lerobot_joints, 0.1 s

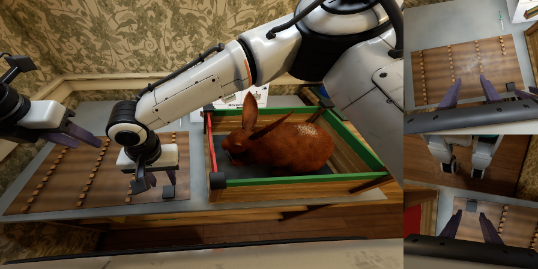R joints 109 -10 -110 96 108 -66 97, 315 108 918, 0 0 -100, -2 100 0, 51. L joints 113 79 -97 131 90 -88 -128, 394 318 1028, 29 0 -96, 0 -100 0, 54. Torso joints 375. Base. Head -3 50. Camera 147 -4 1340, 64 -3 -76, -5 -100 0
{"right_j1.pos": 109.4, "right_j2.pos": -10.2, "right_j3.pos": -110.0, "right_j4.pos": 95.7, "right_j5.pos": 108.4, "right_j6.pos": -66.1, "right_j7.pos": 97.1, "right_grip.pos": 40, "left_j1.pos": 112.7, "left_j2.pos": 78.7, "left_j3.pos": -97.5, "left_j4.pos": 130.6, "left_j5.pos": 89.9, "left_j6.pos": -88.2, "left_j7.pos": -128.0, "left_grip.pos": 42, "t1.pos": 375.5, "forward.pos": 0.0, "left.pos": 0.0, "turn_left.pos": 0.0, "pan.pos": -3.0, "tilt.pos": 49.9}

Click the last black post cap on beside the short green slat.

{"right_j1.pos": 106.6, "right_j2.pos": -12.4, "right_j3.pos": -114.0, "right_j4.pos": 94.8, "right_j5.pos": 105.6, "right_j6.pos": -62.1, "right_j7.pos": 98.4, "right_grip.pos": 40, "left_j1.pos": 112.7, "left_j2.pos": 78.7, "left_j3.pos": -97.5, "left_j4.pos": 130.7, "left_j5.pos": 89.9, "left_j6.pos": -88.1, "left_j7.pos": -128.1, "left_grip.pos": 42, "t1.pos": 375.6, "forward.pos": -0.2, "left.pos": 0.0, "turn_left.pos": 0.0, "pan.pos": -3.0, "tilt.pos": 49.8}
